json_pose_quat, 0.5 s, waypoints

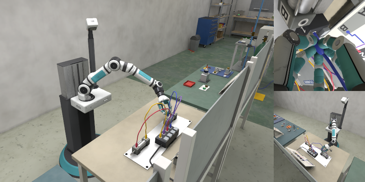R 761 263 120, 73 -39 -56, 47 -32 82, 17, tips 0 -20 145, 11 -4 146, 10 10 145, -10 12 145, -12 -5 147. Base. Camera 1399 -951 1009, -55 69 -46, 77 64 3
{"arm": {"position": [0.761, 0.263, 0.120], "rotation": [0.394, 0.771, 0.432, 0.250], "gripper": 0.017, "thumb": [0.000, -0.020, 0.145], "index": [0.011, -0.004, 0.146], "middle": [0.010, 0.010, 0.145], "ring": [-0.010, 0.012, 0.145], "little": [-0.012, -0.005, 0.147]}, "base": [0.000, 0.000, 0.000]}

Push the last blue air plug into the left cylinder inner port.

{"arm": {"position": [0.761, 0.261, 0.106], "gripper": 0.003, "thumb": [0.000, -0.004, 0.136], "index": [-0.013, 0.005, 0.128], "middle": [-0.007, -0.009, 0.129], "ring": [0.006, -0.007, 0.129], "little": [0.015, 0.005, 0.127]}}
